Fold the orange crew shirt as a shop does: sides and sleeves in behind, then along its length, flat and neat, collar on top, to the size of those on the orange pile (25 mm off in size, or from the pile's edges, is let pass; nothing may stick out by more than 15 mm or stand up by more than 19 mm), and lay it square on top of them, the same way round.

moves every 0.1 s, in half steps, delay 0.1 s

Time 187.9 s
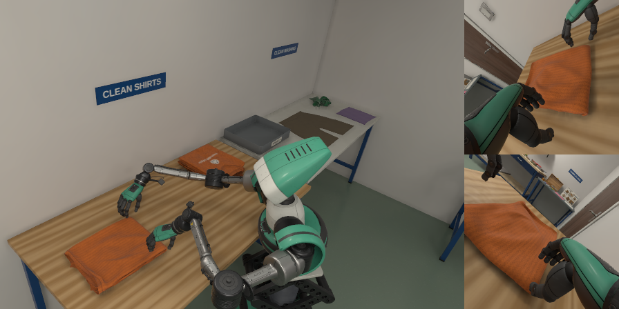C531 R414776550492598485452483414049t515515624i521579625m504579625r488580622l473581610e509744590 L459765497491600501600509498050t515486624i521420626m504421625r487421621l473418609e523723414

L493514527499472504500
L493514527499474504500
L493514527499476504500e479500548
L493514525499476504500e481500549
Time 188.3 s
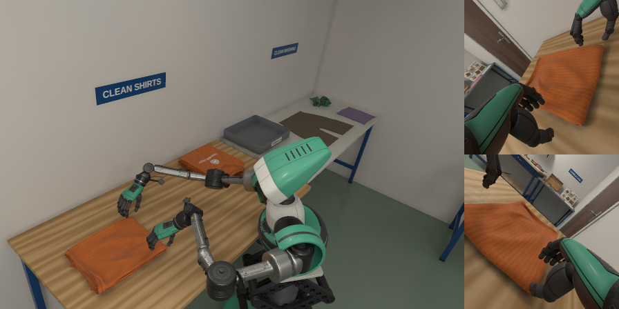C531 R414776550492599485452483414049t515515624i521579625m504579625r488580622l473581610e509744590 L458767502488599498598512517050t515486624i521420626m504421625r487421621l473418609e518724424

L494514523497476503500e486502548
L494516523497478503500
L494516521497480503500
L494518521499480504500
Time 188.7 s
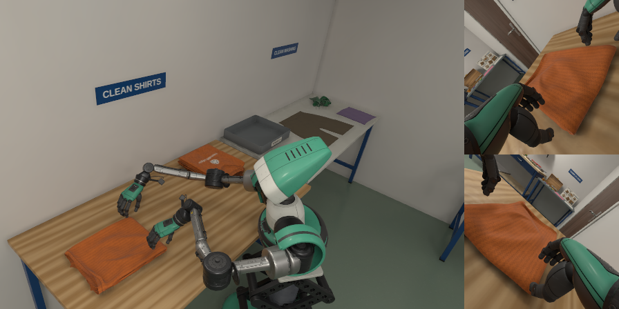C531 R414775550492598485452483414049t515515624i521579625m504579625r488580622l473581610e509744590 L456770507486599495594514532050t515486624i521420626m504421625r487421621l473418609e515724433

L493516521499480504500
L493516521499480504500
L495514519498482501500
L495514517498484501500
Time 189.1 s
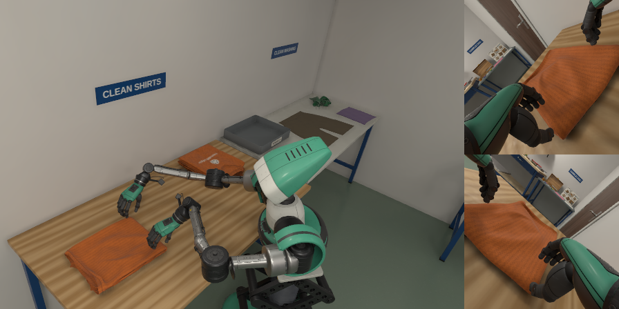C531 R414776550492599485452483414049t515515624i521579625m504579625r488580622l473581610e509744590 L455774511485599493588517545050t515486624i521420626m504421625r487421621l473418609e513727442

L497510512499488502500
hold
hold
hold
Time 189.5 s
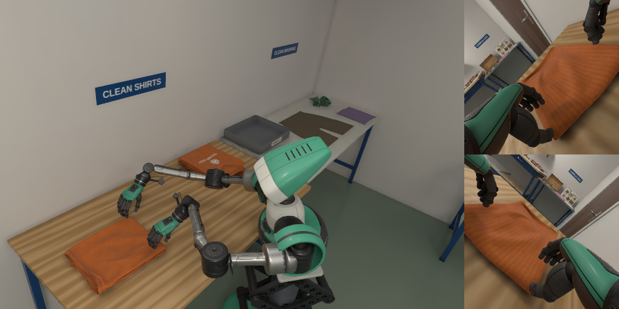C531 R414776550492599485452483414049t515515624i521579625m504579625r488580622l473581610e509744590 L454776513485598491585517551050t515486624i521420626m504421625r487421621l473418609e513728448

hold
R499504502 L502502501
R499510502 L502508499
R498514501 L502514499
R498514501 L502516499
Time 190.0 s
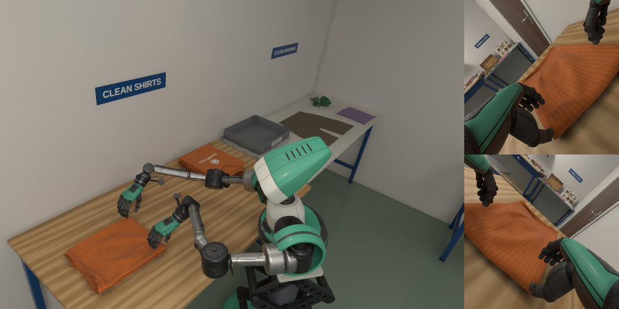C531 R414776550492598485452483414049t515515624i521579625m504579625r488580622l473581610e509744589 L454776513485598491585517550050t515486624i521420626m504421625r487421621l473418609e513729448

R499516502 L502516499
R500520500 L504518499
R500522500 L502520499
R500522500 L502522499
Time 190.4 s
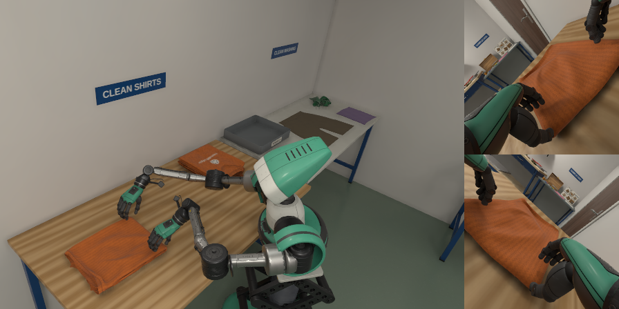C531 R414780550492599485452483414049t515515624i521579625m504579625r488580622l473581610e509745589 L455780512485598491585517550050t515486624i521420626m504421625r487421621l473418609e513730448

R500520500 L500520500e499502502
R500520500 L500520500
R500518500 L500518500
R500516500 L502516501
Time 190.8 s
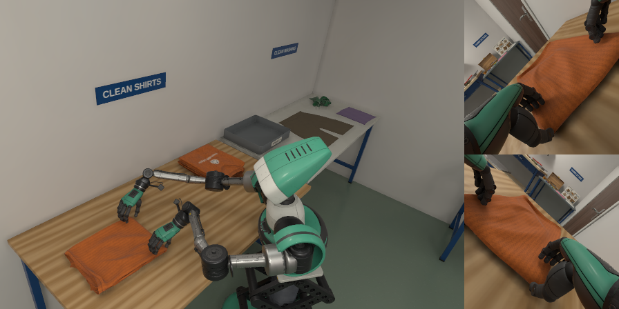C531 R414784550492598485452483414049t515515624i521579625m504579625r488580622l473581610e509746588 L455784512485598491585517550050t515486624i521420626m504421625r487421621l473418609e513732448

R500514500 L502514501
R502512501 L500512500
L500508500
R500502500
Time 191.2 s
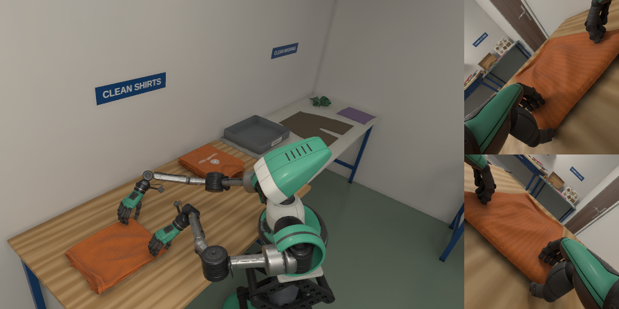C531 R414788550492598485452483414049t515515624i521579625m504579625r488580622l473581610e509747587 L455787512485598491585518550050t515486624i521421626m504421625r487421621l473418609e513733448

hold
Lm501500501
hold
R498500499t500506500i500495500m500495500r500495500l500497500 L499504498t500495500i500505500m500505500r500505500l500504500
R497502497 L497500497
R495502495i500495500r500495500l500496500 L495500495i500506500m500506500r500505500l500504500
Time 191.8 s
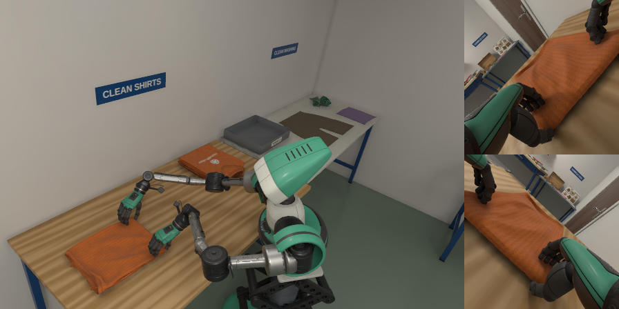C531 R414788550492598485452483414044t515517624i521577625m504576625r488577622l473580609e509747587 L455787512485598491585517550046t515484624i521423626m504423625r487423621l473420609e513733448

R496502493t500504500i500496500m500496500r500495500l500496500 L493500494t500496500i500506500m500505500r500505500l500504500
R498500493i500496500m500496500r500495500 L493500494t500496500i500506500m500505500r500505500l500504500
R498500493t500503500i500496500m500496500r500495500l500496500 L493500496t500496500i500507500m500505500r500505500l500504500
R498500493t500503500i500496500m500496500r500495500l500496500 L495500497t500495500i500507500m500505500r500505500l500504500
